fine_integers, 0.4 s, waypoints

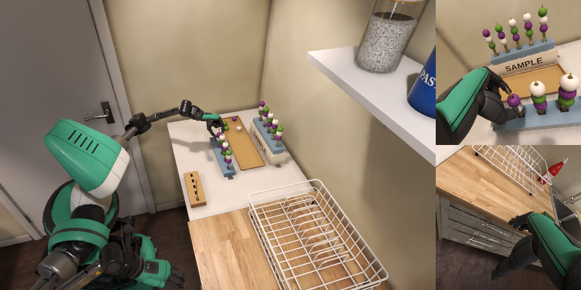R 401 -356 93, 0 0 -100, 100 0 0, 96, tips 15 -12 123, 21 106 124, 4 106 125, -13 107 122, -28 104 102. L 644 358 90, 32 -22 -92, -88 -42 -21, 20, tips 15 -20 124, 15 -67 126, 7 -44 68, -10 -41 60, -21 -41 54. Base. Camera 541 -723 988, 7 74 -67, 100 -9 0
40071,-35589,9263,-22236,-22187,12,9600,1493,-1203,12307,2112,10564,12424,394,10632,12533,-1255,10668,12163,-2816,10435,10223,64435,35759,8997,25683,-16887,6255,2015,1541,-2027,12438,1518,-6673,12594,680,-4413,6782,-994,-4141,5994,-2129,-4053,5429,0,0,0

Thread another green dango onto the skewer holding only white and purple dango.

40048,-35558,9272,-22237,-22188,11,9600,1492,-1200,12307,2112,10562,12425,393,10631,12533,-1256,10666,12164,-2816,10434,10224,66425,49250,6112,28388,-10984,5638,3134,1535,-1491,12442,1515,-7895,12494,605,-4315,7443,-984,-4030,6555,-2051,-3898,5887,-15,2,-1
